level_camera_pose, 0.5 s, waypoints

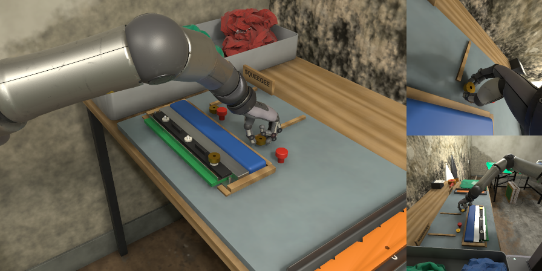R 116 544 771, 0 100 0, 97 0 23, 20, tips 13 23 104, 20 56 105, 6 55 105, -9 34 53. Base. Camera 582, -2 57 82, 100 3 0
R529636443500600500597500523020t500500500i500500500m500500500r500500500 B500500500

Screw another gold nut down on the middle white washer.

R529631443500600500597500523005t500509498i499495499m500496498r500500497
